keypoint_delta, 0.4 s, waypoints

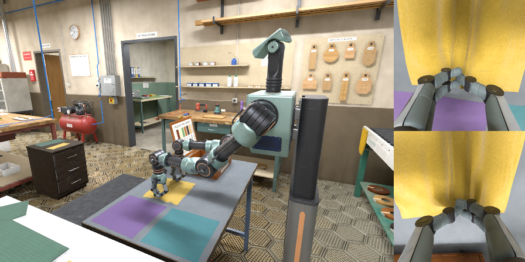R -124 644 1286, -5 100 -5, -92 -3 38, 0, tips 0 -2 139, 12 1 142, -12 10 143. L -208 645 1097, 0 100 8, 92 3 -38, 0, tips 0 3 139, 12 -3 143, -12 -3 142. Base. Camera 1458, 0 24 97, 100 0 0

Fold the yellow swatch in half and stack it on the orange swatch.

R502503500501500499501500499t500503500i500497500m500492499 L501503499501499500501499500t500499501i500504500m500504500 B500500500
